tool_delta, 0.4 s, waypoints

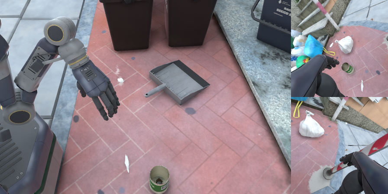R -330 682 176, 0 100 0, 70 0 -71, 96, tips 15 -12 123, 21 106 124, 4 106 125, -13 107 122, -28 104 102. L -162 639 474, 0 100 0, -70 0 71, 96, tips 15 12 123, 21 -106 124, 4 -106 125, -13 -107 122, -28 -104 102. Camera 1040, -1 79 62, 100 1 0

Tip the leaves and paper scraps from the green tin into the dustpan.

R500500512500500500500 L500500511500500500500
